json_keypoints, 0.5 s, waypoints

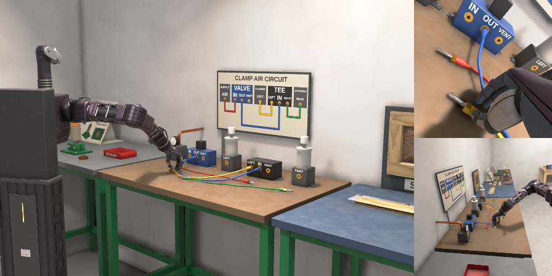R 297 -518 23, 2 2 -100, 71 -71 0, 12, tips 13 30 103, 17 54 105, 3 56 104, -11 55 102, -23 56 92. Base. Camera -1902 -1260 549, 95 25 -16, 25 -97 0
{"arm": {"points": [294.4, -520.5, 142.5, 285.4, -506.3, 22.6, 308.2, -529.2, 22.5], "thumb": [13.4, 30.0, 102.5], "index": [17.4, 53.8, 104.7], "middle": [3.4, 55.8, 104.4], "ring": [-10.8, 54.6, 102.4], "little": [-23.3, 55.9, 92.0]}, "base": [0.0, 0.0, 0.000]}

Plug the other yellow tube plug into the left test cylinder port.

{"arm": {"points": [298.4, -530.3, 132.5, 286.4, -513.1, 12.6, 315.5, -542.3, 12.5], "thumb": [12.6, 22.9, 104.4], "index": [17.4, 56.3, 105.4], "middle": [3.4, 56.3, 105.3], "ring": [-10.8, 56.0, 102.4], "little": [-23.3, 58.1, 91.9]}}
